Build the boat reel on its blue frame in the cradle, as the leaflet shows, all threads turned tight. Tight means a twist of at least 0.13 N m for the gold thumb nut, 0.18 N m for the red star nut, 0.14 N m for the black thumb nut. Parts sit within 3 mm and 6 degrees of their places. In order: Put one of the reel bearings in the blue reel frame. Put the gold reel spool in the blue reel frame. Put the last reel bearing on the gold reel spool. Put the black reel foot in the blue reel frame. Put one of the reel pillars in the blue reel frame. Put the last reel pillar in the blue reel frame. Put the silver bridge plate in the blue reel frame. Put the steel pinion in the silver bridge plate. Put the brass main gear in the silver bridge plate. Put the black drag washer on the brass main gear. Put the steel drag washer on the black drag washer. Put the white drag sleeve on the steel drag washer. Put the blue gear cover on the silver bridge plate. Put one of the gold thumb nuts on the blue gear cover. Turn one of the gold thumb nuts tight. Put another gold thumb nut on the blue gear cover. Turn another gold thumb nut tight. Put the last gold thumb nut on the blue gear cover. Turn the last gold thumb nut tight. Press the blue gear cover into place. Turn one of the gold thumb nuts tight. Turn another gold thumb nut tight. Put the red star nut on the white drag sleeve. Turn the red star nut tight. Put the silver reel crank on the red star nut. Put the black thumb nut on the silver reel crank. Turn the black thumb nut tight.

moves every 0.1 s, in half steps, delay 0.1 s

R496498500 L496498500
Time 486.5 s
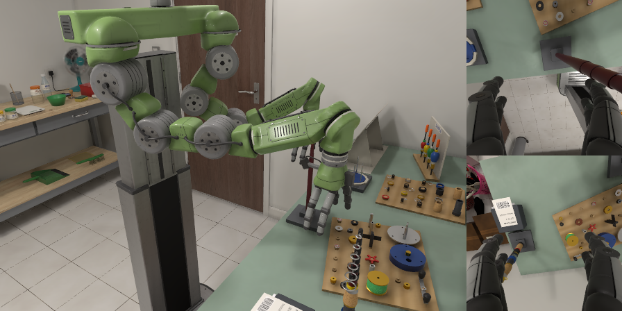C524 R555625436500600500568500574126t518426647i518574647m482574647r482426647e483578460 L567637558500600500432500426126t518574647i518426647m482426647r482574647e495602554

R485494493 L499498516
R471488485500502500500 L506498540e508490505
R441494467500504500500 L510498563
R407502448500506500500 L509498580
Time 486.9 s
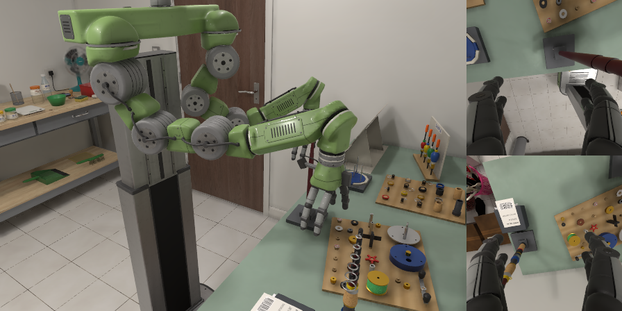C524 R552624434500600500568500573126t518426647i518574647m482574647r482426647e481578459 L568637563500600500432500426126t518574647i518426647m482426647r482574647e496601555

R380514434500508500500 L502498592
R369516425500510500500e410524486 L495496599
R363518422500510502500e411516488 L480498610
R362518420500510502500e417516489 L464498620
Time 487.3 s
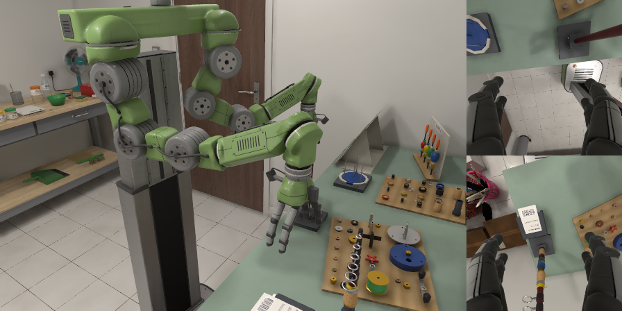C524 R528626420501600500573500569126t518426647i518574647m482574647r482426647e465585457 L569637583500600499432499426126t518574647i518426647m482426647r482574647e500599559

R363518422500510502500e423514491 L447498625
R365518422500510502500 L432498620
R365520422500510502500 L411498600
R364520420500508502500 L390500574
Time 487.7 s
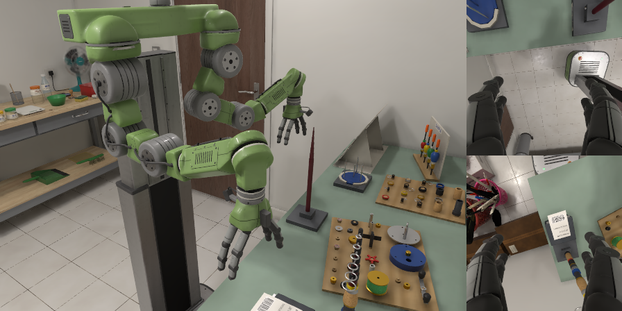C524 R497631401501600500578499563126t518426647i518574647m482574647r482426647e445589454 L555637610500600499432499426126t518574647i518426647m482426647r482574647e498598564

R362520420500508502500 L379498537
R362520420500510502500 L376498503e441504449
R367522421498510502500e477510486 L392498483e449508444
R375522425498510502500 L418498481
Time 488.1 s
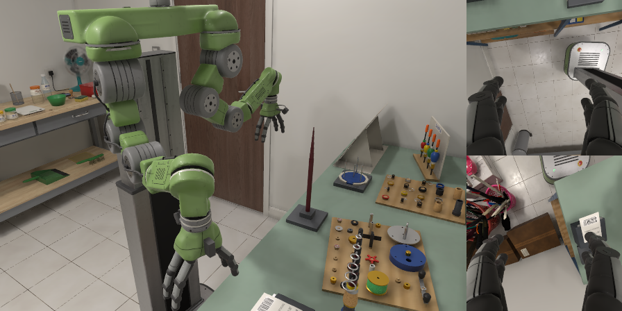C524 R470635385500600501582499558126t518426647i518574647m482574647r482426647e435592450 L531637613501600500432501426126t518574647i518426647m482426647r482574647e487599555

R398526441 L451498488
R430534462498504500500 L480502496
R464530481
R486514495498502502500
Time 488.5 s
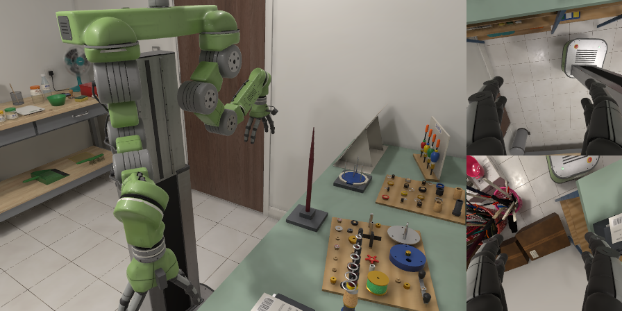C524 R454641376501600501583499555126t518426647i518574647m482574647r482426647e431594447 L524636611500600500432500426126t518574647i518426647m482426647r482574647e484598551

L500500504
hold
hold
hold
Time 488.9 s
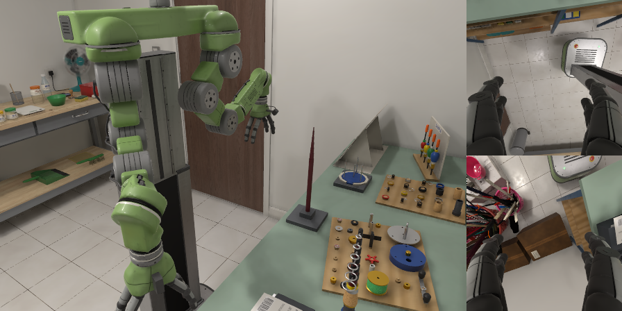C524 R454641375500600500584500555126t518426647i518574647m482574647r482426647e430595447 L524637612500600500432500426126t518574647i518426647m482426647r482574647e484598551

hold
R498498502 L496500502
hold
hold
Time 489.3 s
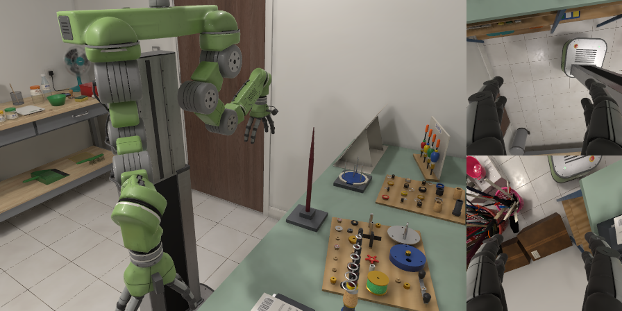C524 R454642375500600500584500555126t518426647i518574647m482574647r482426647e430596447 L524637612500600500432500426126t518574647i518426647m482426647r482574647e484598551

hold
L498500502 B501503503
B503509510
B506519520
B509529531
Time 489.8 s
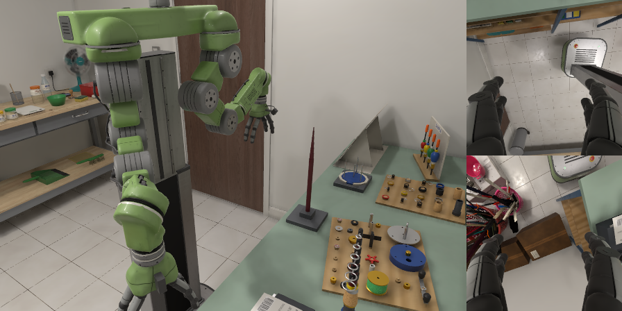C524 R456642376500600500583500555126t518426647i518574647m482574647r482426647e432595447 L524636613500600500433500426126t518574647i518426647m482426647r482574647e485598552

B512538540
B515546549
B517553556
B517558562
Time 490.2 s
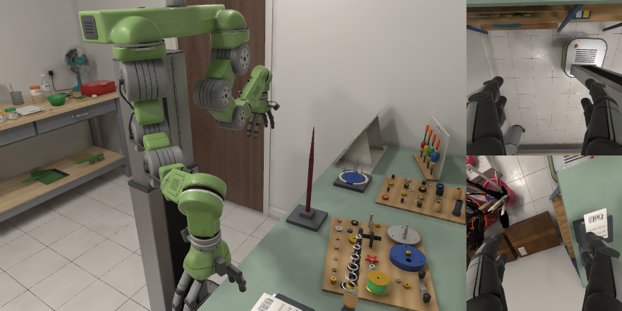C524 R486641387500600500577500564126t518426647i518574647m482574647r482426647e455595456 L528636630500600500442500419126t518574647i518426647m482426647r482574647e496598566

B518562566
B518564569
B519566570
B518565569
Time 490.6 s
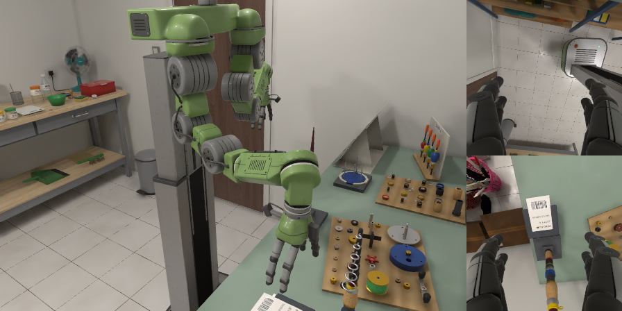C524 R541642417500600500561500579126t518426647i518574647m482574647r482426647e500595481 L530636664500600500460500408126t518574647i518426647m482426647r482574647e513598597

B518564567
B517560563
B516555559
B515548552
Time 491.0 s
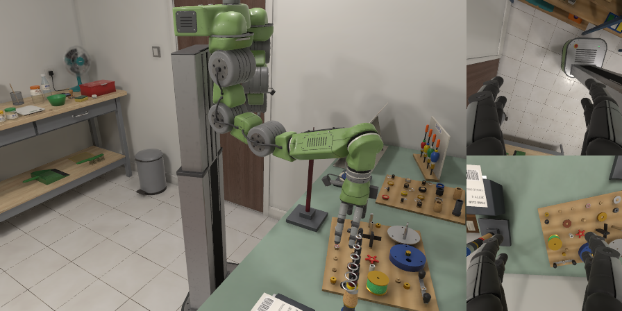C524 R579641450499600500547501588126t518426647i518574647m482574647r482426647e523595501 L527637691500600500476500403126t518574647i518426647m482426647r482574647e520598618

B513540544
B510532534
B507523525
B505513514
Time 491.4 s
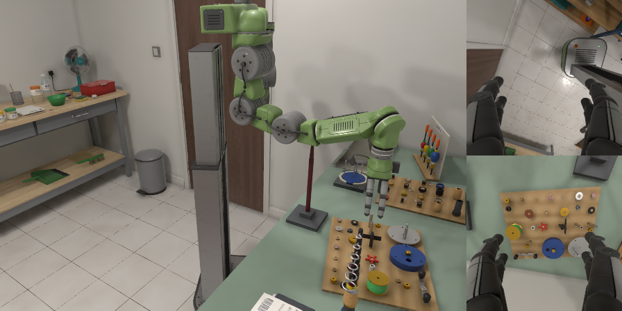C524 R606641482500600499534501594126t518426647i518574647m482574647r482426647e544596525 L520637713500600500490500400126t518574647i518426647m482426647r482574647e524598641

hold
hold
hold
hold
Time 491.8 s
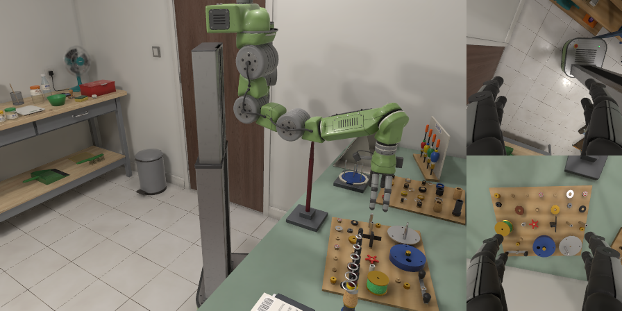C524 R608641484500600500533500595126t518426647i518574647m482574647r482426647e546596526 L519637714500600500492500400126t518574647i518426647m482426647r482574647e524598642

hold
hold
hold
hold
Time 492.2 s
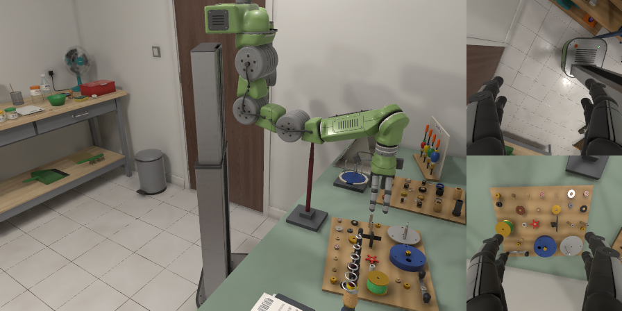C524 R608642484500600500533500595126t518426647i518574647m482574647r482426647e546595526 L519637714500600500492500400126t518574647i518426647m482426647r482574647e524598642

hold
hold
E495500
E476500
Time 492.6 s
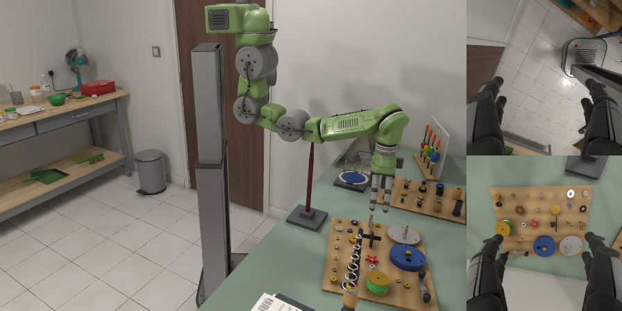C524 R608641484500600500533500595126t518426647i518574647m482574647r482426647e546595527 L519637714500600500492500400126t518574647i518426647m482426647r482574647e524598642

E445499
E410498
E380498
E362498
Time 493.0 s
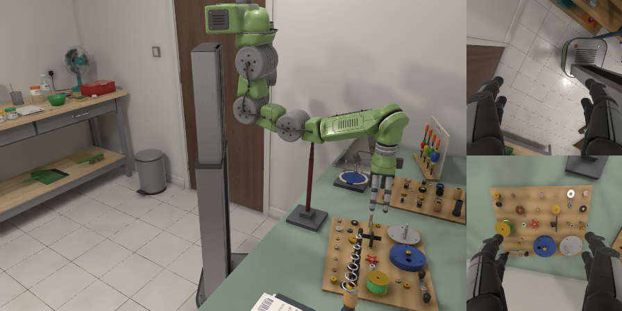C524 R608641485500600500533500595126t518426647i518574647m482574647r482426647e546595527 L519637714500600500492500400126t518574647i518426647m482426647r482574647e524598642

E359498
E372498
E397498
E434499
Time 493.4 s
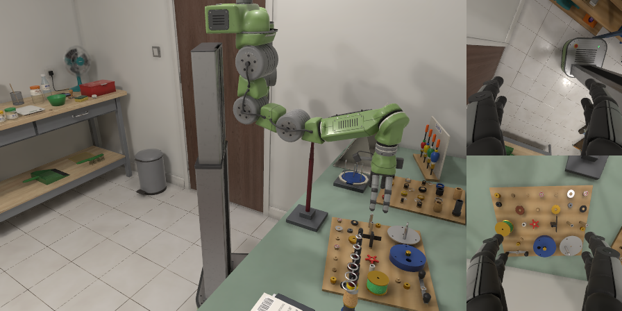C524 R608641484500600500533500595126t518426647i518574647m482574647r482426647e546595527 L519637714500600500492500400126t518574647i518426647m482426647r482574647e524598642

hold
hold
hold
hold
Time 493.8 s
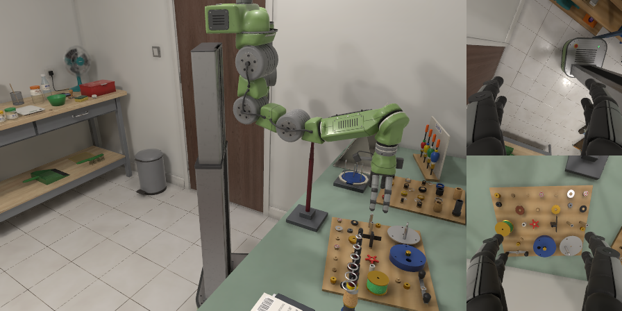C524 R608641484500600500533500595126t518426647i518574647m482574647r482426647e546595527 L519637714500600500492500400126t518574647i518426647m482426647r482574647e524598642

hold
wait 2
R498504501 L498506501
R498514501e500516500 L498516501e500516500
R498526501e500530500 L498528501e500528500
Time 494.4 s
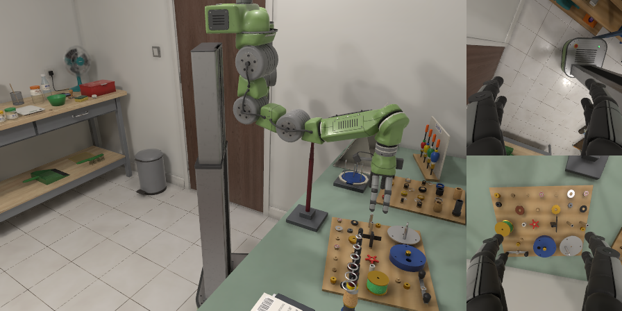C524 R608643484500600500533500595126t518426647i518574647m482574647r482426647e546597527 L519638714500600500492500400126t518574647i518426647m482426647r482574647e524600642

R498540501e500540500 L498540501e500540500
R498548501e498546501 L498550501e500548500
R498552501e498548501 L498554501e500552500
R498550501e500548500 L498550501e500550500
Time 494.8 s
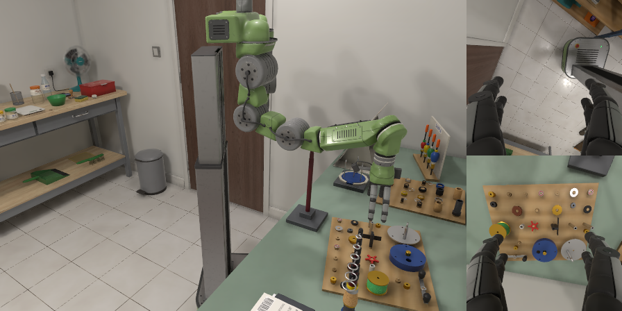C524 R608653485500600500533500595126t518426647i518574647m482574647r482426647e546606527 L519648714500600500492500400126t518574647i518426647m482426647r482574647e524609642

R498544501e500546500 L498544501e500546500
R498542501e500546500 L498544501e500544500
R498540501e500544500 L498544501e500544500
R498542501e500544500 L497542499e500544500
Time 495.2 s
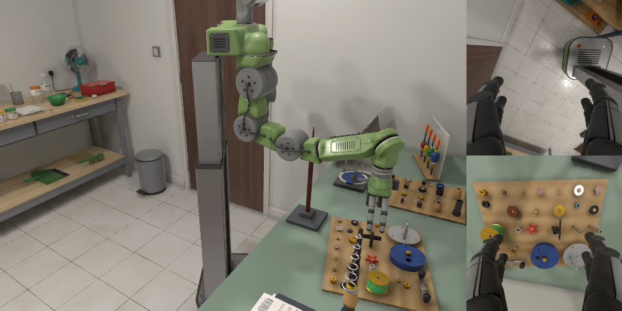C524 R608662485500600500533500595126t518426647i518574647m482574647r482426647e546616527 L519658714500600500492500400126t518574647i518426647m482426647r482574647e524619642

R498544501e500546500 L498544501e500544500
R498546501e500546500 L498546501e500546500
R498544501e500546500 L498546501e500546500
R498542501e500544500 L498544501e500544500
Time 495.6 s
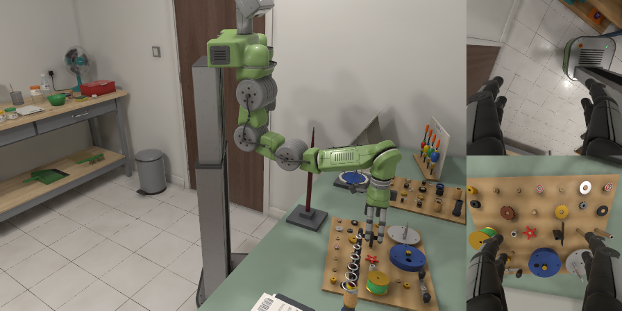C524 R608671485500600500533500595126t518426647i518574647m482574647r482426647e546623527 L519666714500600500492500400126t518574647i518426647m482426647r482574647e524626642

R497540499e500544500 L498542501e500542500
R497538499e500542500 L498540501e500542500
R498532501e500538500 L498534501e500536500
R498522501e502528499 L498522501e499526503
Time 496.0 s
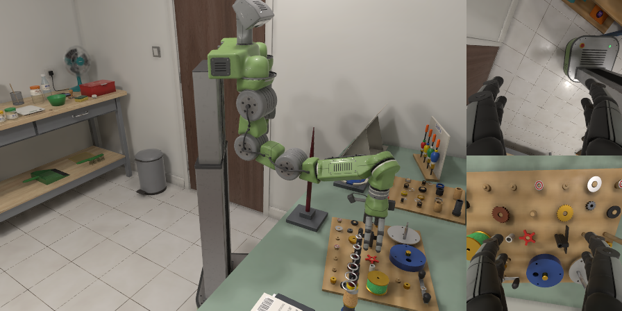C524 R608680484500600500533500595126t518426647i518574647m482574647r482426647e546634527 L519675714500600500492500400126t518574647i518426647m482426647r482574647e524637642

Re502514499 Le499512503
hold
hold
hold
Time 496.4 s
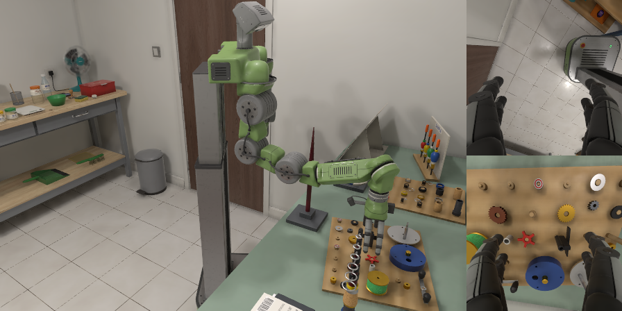C524 R608681484500600500533500595126t518426647i518574647m482574647r482426647e546636526 L519676714500600500492500400126t518574647i518426647m482426647r482574647e524638642

R498498501
R500486500t500506500i500494500m500494500r500506500
R504476498t500512500i500489500m500489500r500511500
R512476497500502500500i500489500m500489500r500511500
R515484496500504500500t500509499i500489499m500489499r500511499
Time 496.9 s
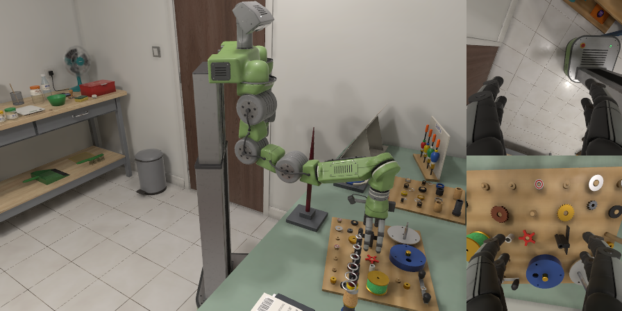C524 R609678484500600500533500594115t518435647i518566647m482566647r482434647e547633526 L519676714500600500492500400126t518574647i518426647m482426647r482574647e524638642

R518488492500504500500t500506500i500489500m500489500r500511500
R520492491500504500500t500506500i500489500m500489500r500511500
R520492491500504500500t500506500i500488500m500488500r500512500
R521490493499504498500t500507500i500489500m500489500r500511500
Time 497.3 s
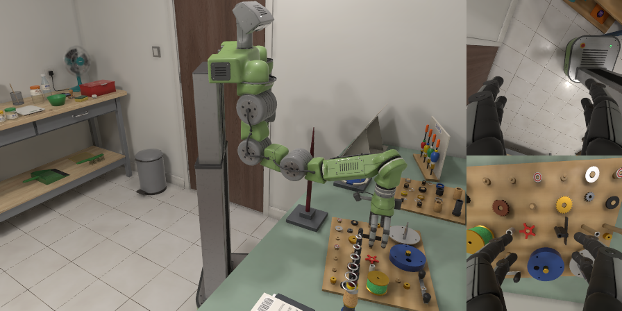C524 R613676483499600500535500594096t518442647i518554647m482554647r482445647e550631524 L519676714500600500492500400126t518574647i518426647m482426647r482574647e524638642

R521490493499504498500t500507500i500489500m500489500r500511500
R520490491t500508500i500488500m500488500r500512500
R520492491500504500500t500508500i500488500m500488500r500512500
R520492491500504500500t500509500i500488500m500488500r500512500
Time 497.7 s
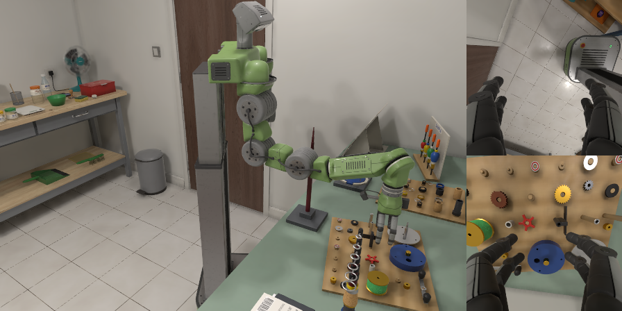C524 R618675481500600500538500593075t518451647i518542647m482542647r482458647e554629522 L519676714500600500492500400126t518574647i518426647m482426647r482574647e524638642

R520492491500504500500t500509500i500488500m500488500r500512500
R520492491499504498500t500510500i500488500m500488500r500512500
R521492493499504498500t500512500i500494500m500494500r500505500
R521490493t500512500i500494500m500494500r500506500
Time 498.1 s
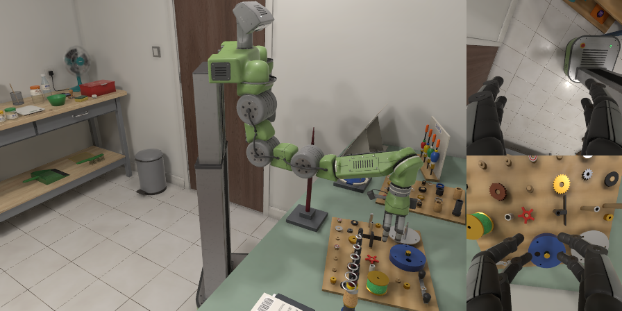C524 R622673479500600500540500591050t518462647i518528647m482528647r482472647e559626520 L519676714500600500492500400126t518574647i518426647m482426647r482574647e524638642

R520490491500504500500t500512500
R520492491t500505499i500490498m500490498r500510498
R521492493500504500500t500519493i500470487m500470487r500530487
R521490493499504498500t500503500i500501500m500501500r500499500
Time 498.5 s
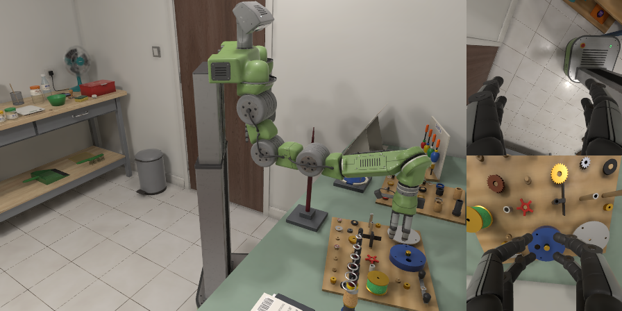C524 R627672477499600500543500590030t518475647i518521647m482521647r482479647e563624517 L519676714500600500492500400126t518574647i518426647m482426647r482574647e524638642

R521490493499504498500t500512497i500489496m500489496r500512496
R518492492500504500500t500494503i500516506m500515505r500485505
R520490491500504500500m500510503
R520490491499504498500
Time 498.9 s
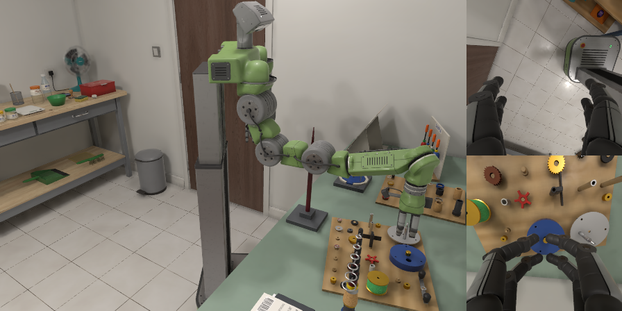C524 R632670476499600500545500589008t518485644i518510643m482510643r482490643e567620515 L519676714500600500492500400126t518574647i518426647m482426647r482574647e524638642

R521492493499504498500t500497501
R519492494
R520490491500504500500
R520490491i500501500
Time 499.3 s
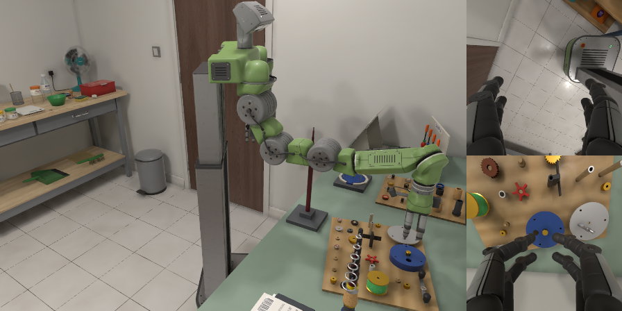C524 R636669474500600500547500588026t518479646i518521647m482521647r482479646e571617513 L519676714500600500492500400126t518574647i518426647m482426647r482574647e524638642

R518492492499504498500
R517498495499504498500
R511506495
R507512497
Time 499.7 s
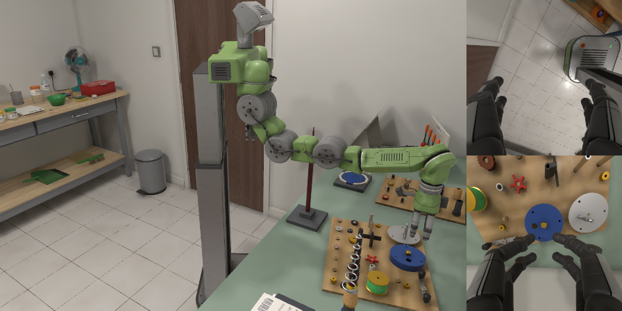C524 R641668472500600500550500587027t518479646i518521647m482521647r482479646e575614511 L519676714500600500492500400126t518574647i518426647m482426647r482574647e524638642

R502510499
hold
hold
hold
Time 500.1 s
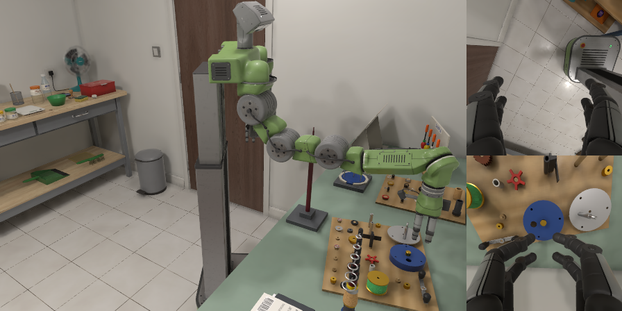C524 R642670472500600500550500587027t518479646i518522647m482521647r482479646e576614511 L519676714500600500492500400126t518574647i518426647m482426647r482574647e524638642

hold
hold
R499498503
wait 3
B498499502
B491496509
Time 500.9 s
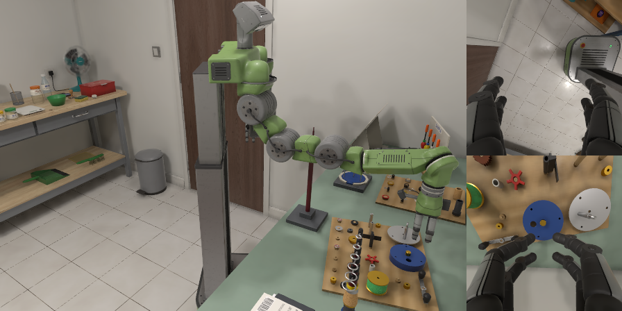C524 R642670472500600500550500587027t518479646i518522647m482521647r482479646e576614511 L519676714500600500492500400126t518574647i518426647m482426647r482574647e524638642

L496500500 B481491519
B470485530
B461481538
B453476546
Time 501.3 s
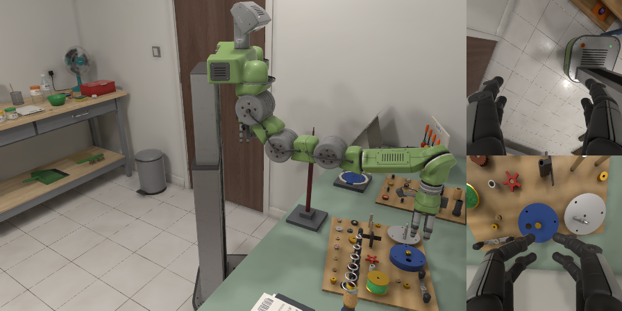C524 R642670477500600500546500589027t518479646i518522647m482521647r482479646e573614512 L507677713499600500497500400126t518574647i518426647m482426647r482574647e515638640

B447473552
B443470557
B440469561
R500500500 B439467563
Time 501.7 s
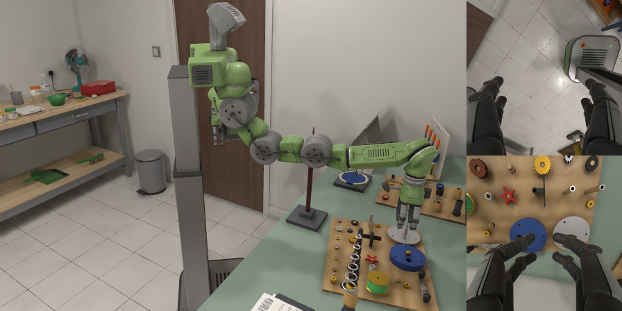C524 R635669488500600500532500595027t518479646i518522647m482521647r482479646e563614514 L467677702500600500511500401126t518574647i518426647m482426647r482574647e487638632

B439468562
B442469559
B446472554
B452475548
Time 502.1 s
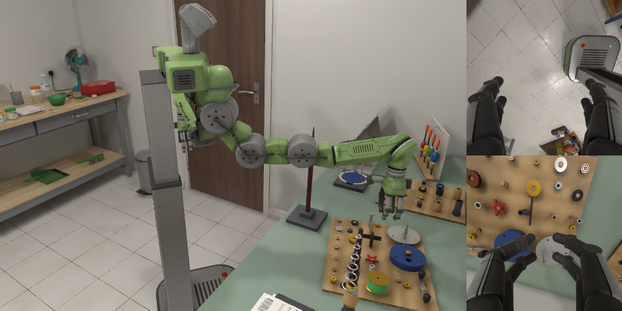C524 R626669502500600500515500599027t518479646i518522647m482521647r482479646e551614514 L423676683500600500529500404126t518574647i518426647m482426647r482574647e455638617

B458479542
B467484533
L502502504 B476489524
B487494513
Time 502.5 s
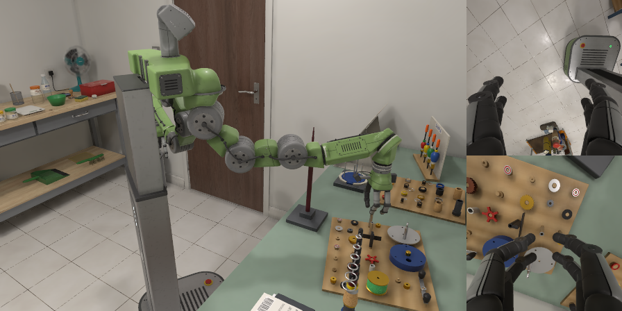C524 R619669510500600500503500600027t518479646i518522647m482521647r482479646e542614513 L394676664500600500541500409126t518574647i518426647m482426647r482574647e434638603

B494496507
B491492511
B481484523
B470474536
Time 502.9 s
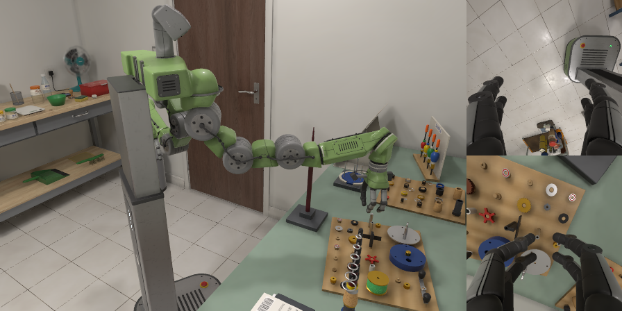C524 R618670514500600500498500600027t518479646i518522647m482521647r482479646e540614512 L387677658500600499545500410126t518574647i518426647m482426647r482574647e427638596

B462466546
B456460553
B453457557
B452457558
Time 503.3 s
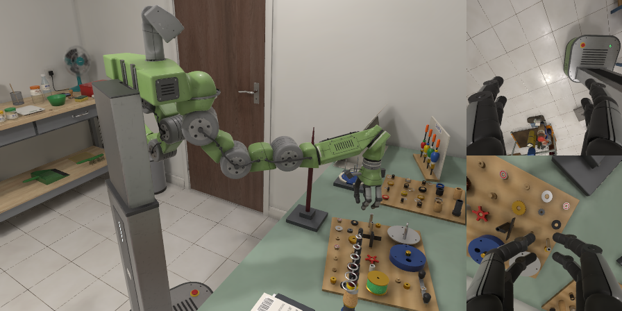C524 R613669518500600500487500599027t518479646i518522647m482521647r482479646e537614508 L367677634500600500555500416126t518574647i518426647m482426647r482574647e416638580

B456460555
B461464549
B468470541
B476479530
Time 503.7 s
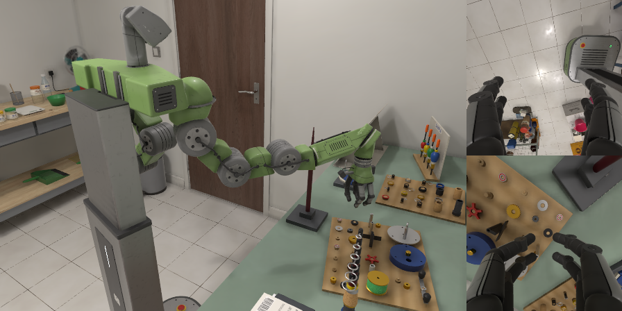C524 R607670523500600500471500596027t518479646i518522647m482521647r482479646e534614502 L346676599500600500567500426126t518574647i518426647m482426647r482574647e403638554

B487489516
hold
B500500501
B499500501
